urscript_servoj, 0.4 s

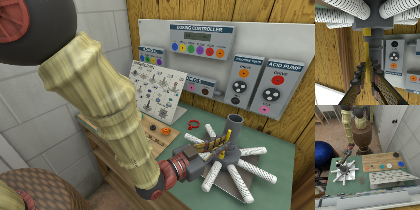R joints 40 1 95 74 -5 -80 1, 517 -379 178, 82 -58 1, 58 82 0, 8. Torso joints 282. Base. Camera 113 -348 571, 73 39 -56, 45 -89 -3
servoj([0.7018, 0.0121, 1.6516, 1.2958, -0.0877, -1.4041, 0.0174])
rq_move(239)
set_torso([0.282])
set_base([0.000, 0.000, 0.0000])

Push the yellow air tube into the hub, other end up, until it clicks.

servoj([0.6949, 0.0160, 1.6511, 1.2942, -0.0805, -1.4005, 0.0163])
rq_move(255)
set_base([0.000, 0.000, 0.0001])
